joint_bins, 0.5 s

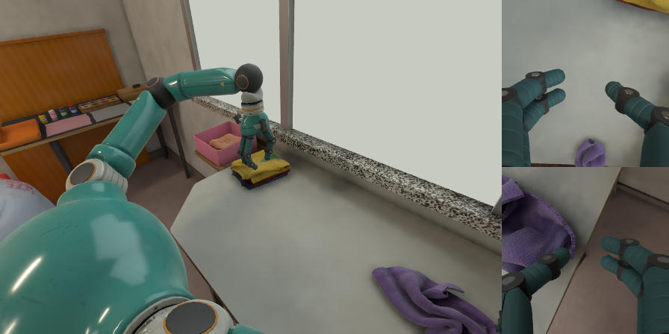R joints 100 90 -66 54 -65 88 -126, 582 -531 49, 11 29 -95, 44 -87 -21, 32, tips 0 -25 146, 12 24 147, -12 24 147. L joints 144 62 -81 97 -64 93 67, 507 90 193, 0 -9 -100, 100 0 0, 42, tips 0 30 145, 12 -29 146, -12 -29 147. Torso joints 275. Base. Camera 105 -401 598, 50 66 -56, 77 -64 -8

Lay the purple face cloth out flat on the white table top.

125 128 115 136 136 113 129 64 128 128 128 128 128 128 128 128 128 128 128 128 128 128 128 128 85 128 128 128 128 128 128 128 128 128 128 128 128 128
